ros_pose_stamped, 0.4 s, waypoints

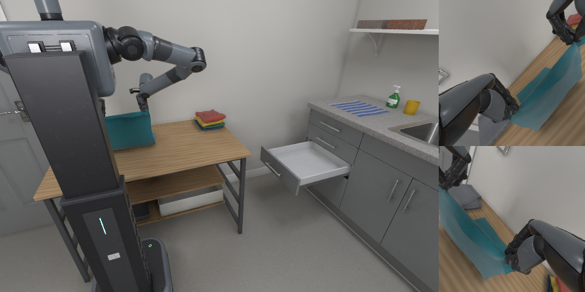R 495 -221 1050, 5 1 -100, 96 26 5, 0, tips 16 33 123, 24 47 124, 6 49 125, -13 48 121. L 485 5 1049, 5 -2 -100, -97 24 -5, 0, tips 13 -43 122, 23 -43 122, 6 -55 126, -13 -48 121. Base. Camera -920 -238 1515, 83 -28 -48, -33 -94 -1
right_pose: {position: {x: 0.4954, y: -0.2215, z: 1.0503}, orientation: {x: 0.606, y: 0.795, z: 0.020, w: 0.017}}
right_gripper: {position: 0.0000}
right_thumb: {thumb_x: 0.0160, thumb_y: 0.0334, thumb_z: 0.1227}
right_index: {index_x: 0.0235, index_y: 0.0474, index_z: 0.1239}
right_middle: {middle_x: 0.0056, middle_y: 0.0488, middle_z: 0.1250}
right_ring: {ring_x: -0.0126, ring_y: 0.0478, ring_z: 0.1213}
left_pose: {position: {x: 0.4847, y: 0.0052, z: 1.0493}, orientation: {x: -0.615, y: 0.788, z: -0.024, w: 0.013}}
left_gripper: {position: 0.0000}
left_thumb: {thumb_x: 0.0126, thumb_y: -0.0427, thumb_z: 0.1222}
left_index: {index_x: 0.0231, index_y: -0.0430, index_z: 0.1222}
left_middle: {middle_x: 0.0056, middle_y: -0.0546, middle_z: 0.1262}
left_ring: {ring_x: -0.0126, ring_y: -0.0479, ring_z: 0.1210}
base: {forward: 0.0000, left: 0.0000, turn_left: 0.000}

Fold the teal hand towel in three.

right_pose: {position: {x: 0.4954, y: -0.2213, z: 1.0495}, orientation: {x: 0.606, y: 0.795, z: 0.019, w: 0.018}}
right_thumb: {thumb_x: 0.0220, thumb_y: 0.0723, thumb_z: 0.1026}
right_index: {index_x: 0.0214, index_y: 0.0243, index_z: 0.1105}
right_middle: {middle_x: 0.0056, middle_y: 0.0358, middle_z: 0.1174}
right_ring: {ring_x: -0.0122, ring_y: 0.0478, ring_z: 0.1213}
left_pose: {position: {x: 0.4847, y: 0.0057, z: 1.0483}, orientation: {x: -0.615, y: 0.788, z: -0.022, w: 0.010}}
left_thumb: {thumb_x: 0.0234, thumb_y: -0.0796, thumb_z: 0.1003}
left_index: {index_x: 0.0220, index_y: -0.0242, index_z: 0.1115}
left_middle: {middle_x: 0.0056, middle_y: -0.0375, middle_z: 0.1171}
left_ring: {ring_x: -0.0131, ring_y: -0.0478, ring_z: 0.1210}
base: {forward: 0.0001, left: 0.0000, turn_left: 0.000}
